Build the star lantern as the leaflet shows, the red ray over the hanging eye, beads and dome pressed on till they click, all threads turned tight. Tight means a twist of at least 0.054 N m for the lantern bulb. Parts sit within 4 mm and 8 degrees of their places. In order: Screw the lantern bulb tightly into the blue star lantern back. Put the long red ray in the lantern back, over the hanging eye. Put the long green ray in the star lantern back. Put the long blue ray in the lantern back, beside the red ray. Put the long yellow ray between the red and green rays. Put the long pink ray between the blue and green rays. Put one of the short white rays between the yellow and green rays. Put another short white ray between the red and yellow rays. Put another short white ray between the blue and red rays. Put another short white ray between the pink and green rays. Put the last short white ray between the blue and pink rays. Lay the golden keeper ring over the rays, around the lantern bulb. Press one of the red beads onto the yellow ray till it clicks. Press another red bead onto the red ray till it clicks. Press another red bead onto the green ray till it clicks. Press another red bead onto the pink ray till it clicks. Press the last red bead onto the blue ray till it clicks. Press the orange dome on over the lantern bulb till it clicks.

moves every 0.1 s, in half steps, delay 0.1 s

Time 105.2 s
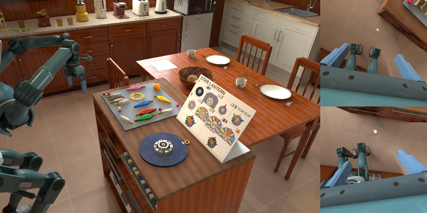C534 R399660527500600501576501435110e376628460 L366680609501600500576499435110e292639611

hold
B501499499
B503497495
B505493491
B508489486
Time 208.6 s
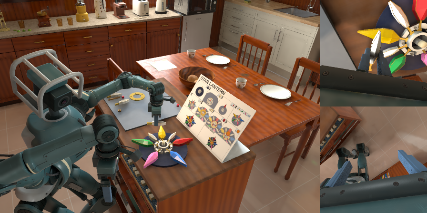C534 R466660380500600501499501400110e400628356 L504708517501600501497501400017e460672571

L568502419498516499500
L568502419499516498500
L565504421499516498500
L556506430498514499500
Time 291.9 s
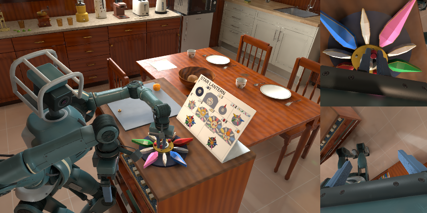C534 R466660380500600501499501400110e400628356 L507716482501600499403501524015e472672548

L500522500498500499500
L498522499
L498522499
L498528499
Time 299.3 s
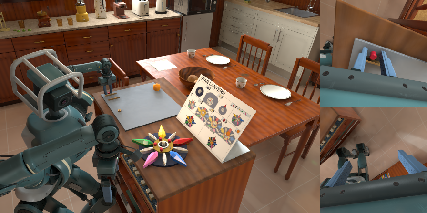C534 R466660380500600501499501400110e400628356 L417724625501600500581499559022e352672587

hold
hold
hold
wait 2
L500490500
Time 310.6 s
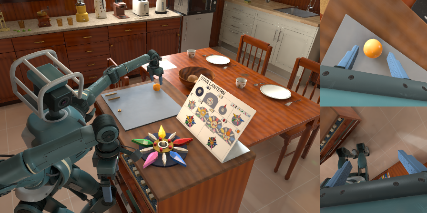C534 R466660380500600501499501400110e400628356 L500710644514598516577500436068e431675596

L500500500
hold
L500502500
L502514501
L501528502
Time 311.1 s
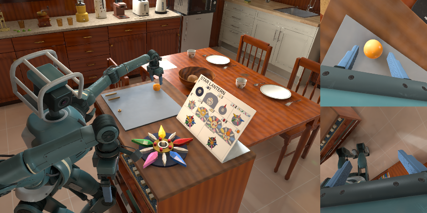C534 R466660380500600501499501400110e400628356 L500711644514598517577500436068e431675596

L499534502
L500534500501498498500
L500526500
L500514500
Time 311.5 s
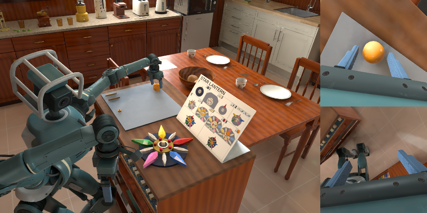C534 R466660380500600501499501400110e400628356 L500718644514597517578500437068e429678597

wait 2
L500500500
hold
L500500500500500500460
L500500500500500500460
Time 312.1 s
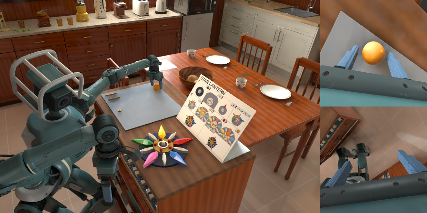C534 R466660380500600501499501400110e400628356 L500719644514597517578500437066e428678597

L500500500500500500460
L500500500500500500460
L500500500500500500490
L500500500500500500490
L500500500500500500490
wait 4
L500490500
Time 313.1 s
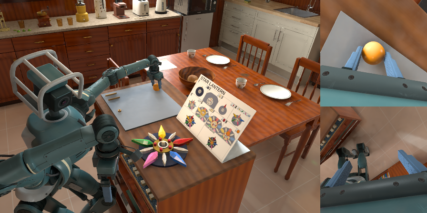C534 R466660380500600501499501400110e400628356 L500719644514597517578500437051e428678597

L500476500
L501456496
L500444492
L502446478
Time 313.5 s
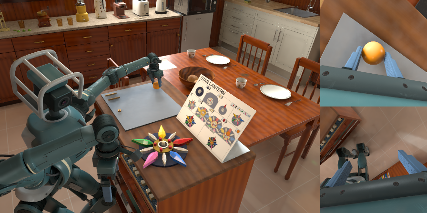C534 R466660380500600501499501400110e400628356 L500712644515597517578499437051e430675596

L502458461
L504476439
L505492421
L505498406
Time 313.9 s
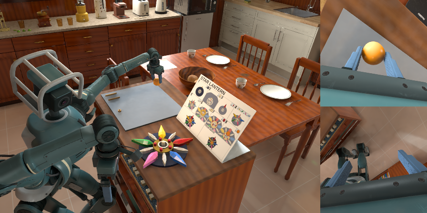C534 R466660380500600501499501400110e400628356 L501704633515597518578500437051e426675598

L505500400
L506502396e489498503
L508502394
L508500396
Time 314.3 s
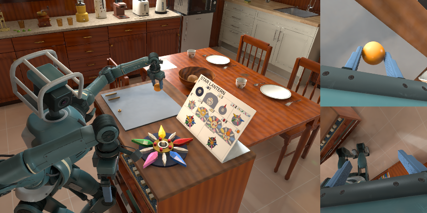C534 R466660380500600501499501400110e400628356 L502704610515597518578500437051e423676599

L506500396
L506500394
L508500394
L508502396
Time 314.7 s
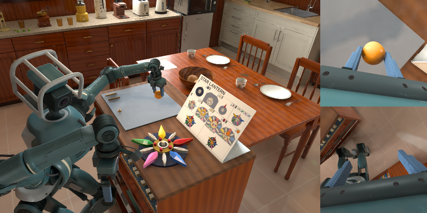C534 R466660380500600501499501400110e400628356 L503704587514597517578500437051e428675597

L507500398
L506500396
L506500396
L506500396e548482468
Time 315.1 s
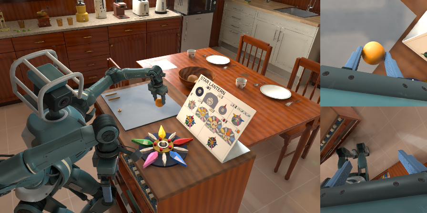C534 R466660380500600501499501400110e400628356 L505704564514598517578500437051e438674592

L508500396
L507500398e551478458
L507500398e548470453
L506498396e550470445
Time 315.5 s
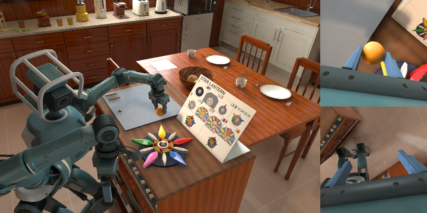C534 R466660380500600501499501400110e400628356 L507704541514598517578500437051e449668582

L506500396e547470442
L507500398e547470434
L507498398e546478430
L507500398e542484429
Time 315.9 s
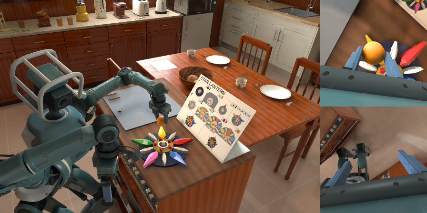C534 R466660380500600501499501400110e400628356 L508704518514598517578500437051e460662568

L506502402
L505504414
L505508431
L502508455
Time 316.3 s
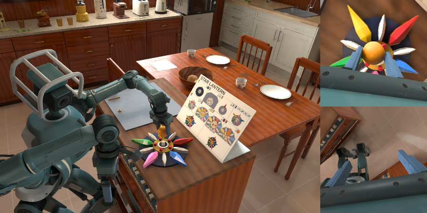C534 R466660380500600501499501400110e400628356 L509704497513598517578500437051e468661553

L501508473
L501504488
hold
hold
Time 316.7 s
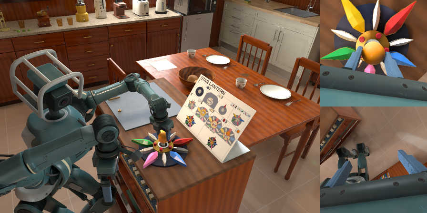C534 R466660380500600501499501400110e400628356 L510706492514598516578500437051e469661550

L499510502493502504500
L499522502487502509500
L499524502489500509500
L500520500492500506500
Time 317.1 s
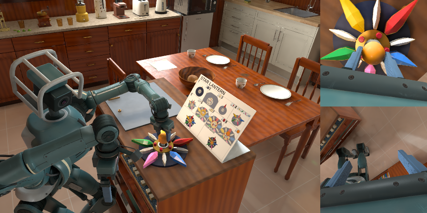C534 R466660380500600501499501400110e400628356 L510709492510599510577499436051e469664552

L500518500497500503500
L502514501
L502508501
L501506502
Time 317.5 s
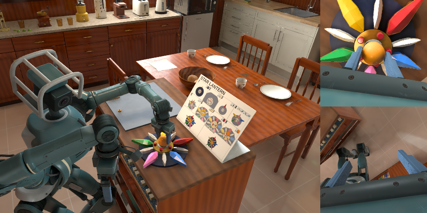C534 R466660380500600501499501400110e400628356 L510712492507599508577500437051e469666553

hold
L501502502
L500502500503500497500
L499504498508500494500
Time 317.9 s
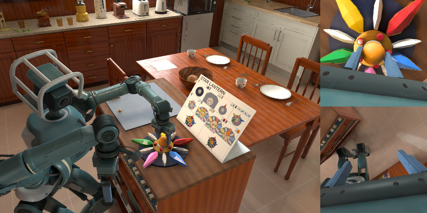C534 R466660380500600501499501400110e400628356 L510713493508599508577499437051e469666553

L499504498511500491500
L498502499511500491500
hold
L501500498502500499500
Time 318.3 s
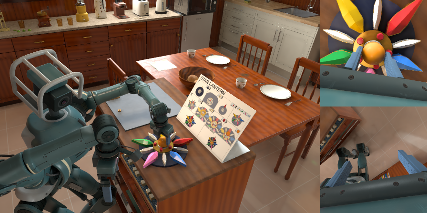C534 R466660380500600501499501400110e400628356 L509714492514598515577499436051e469665551

hold
L500500500
hold
L500504500
L500510500
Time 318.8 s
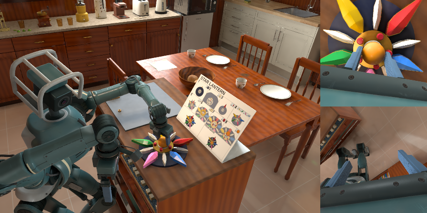C534 R466660380500600501499501400110e400628356 L510714492514598516577499436051e469665551

L500516500
L500524500
L500528500
L500530500
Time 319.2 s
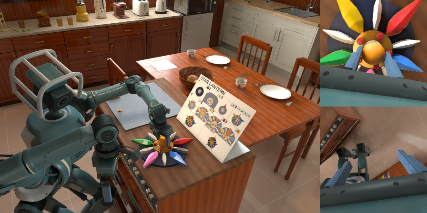C534 R466660380500600501499501400110e400628356 L509714492515597516577499437051e470665551

hold
hold
hold
L500512500
L500502500
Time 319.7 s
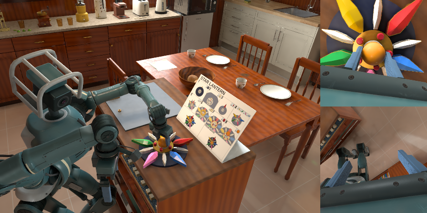C534 R466660380500600501499501400110e400628356 L509715492515598516577499437051e470665551

L500498500
L500494500
hold
hold
hold
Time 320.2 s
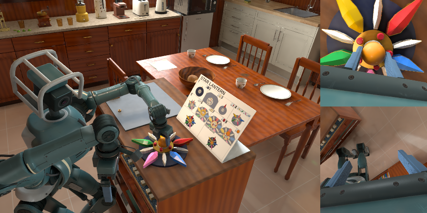C534 R466660380500600501499501400110e400628356 L509715492514598516577499436051e470665551

L500494500499500502513
hold
hold
L501502498502500501500
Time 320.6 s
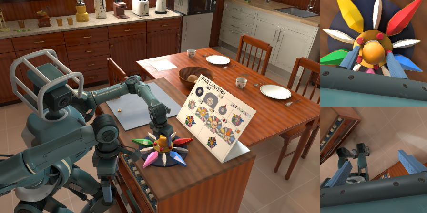C534 R466660380500600501499501400110e400628356 L510714492514598515577499436064e469665551

hold
hold
hold
L499490502
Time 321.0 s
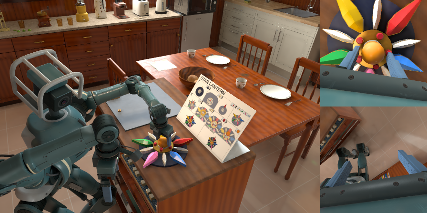C534 R466660380500600501499501400110e400628356 L510714492514598516577500436064e470665551

L498478501
L498458501500498500500
L493442502498498501500e489466501
L474432505492500506500e478448513
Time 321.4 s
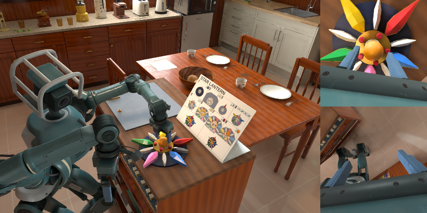C534 R466660380500600501499501400110e400628356 L509705492513598515578499437064e468660551

L454432510489500511500e474458528
L438440514484500514500e474478541
L433454517481498516500
L446472514486498513500
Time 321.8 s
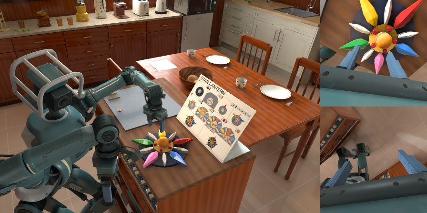C534 R466660380500600501499501400110e400628356 L496692495504600504578499437064e462654559

L467490507492500508500
L487498503
hold
L500502500
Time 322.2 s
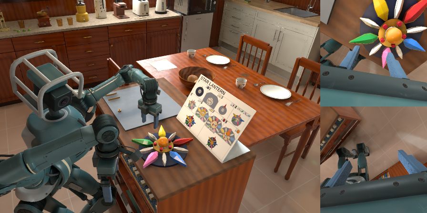C534 R466660380500600501499501400110e400628356 L492690496501600500578499437064e461655562

hold
hold
hold
hold
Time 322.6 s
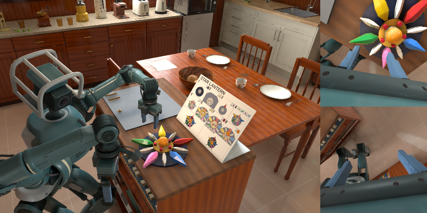C534 R466660380500600501499501400110e400628356 L492691496500600500578500437064e461655562

hold
hold
hold
hold
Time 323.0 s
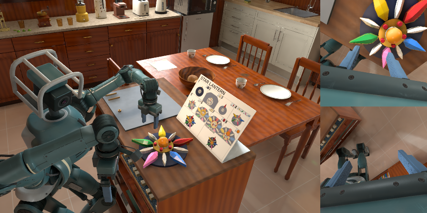C534 R466660380500600501499501400110e400628356 L492691496500600500578500437064e461655562

hold
hold
hold
hold
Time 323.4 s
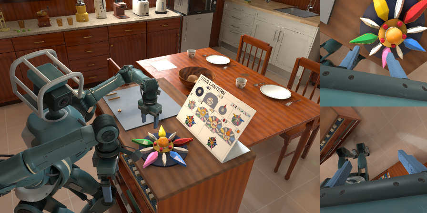C534 R466660380500600501499501400110e400628356 L492691496500600500578500437064e461655562

done
